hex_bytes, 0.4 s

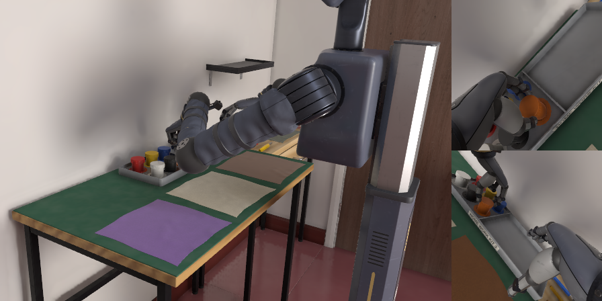R 63 419 1585, -29 96 2, -95 -29 7, 96, tips 15 -12 123, 21 106 124, 4 106 125, -13 107 122, -28 104 102. L -127 477 1445, 3 100 5, 68 2 -73, 37, tips 13 -20 124, 25 -72 125, 6 -72 125, -10 -43 56, -22 -41 51. Base. Camera 541, 2 31 95, 100 -5 0

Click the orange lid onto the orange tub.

8008008008008008000008008008008008008008008008008008008008008008007FB7FE84B800800800C4C7FC8728388057C281A7FC7C981A800800800800800800800800800
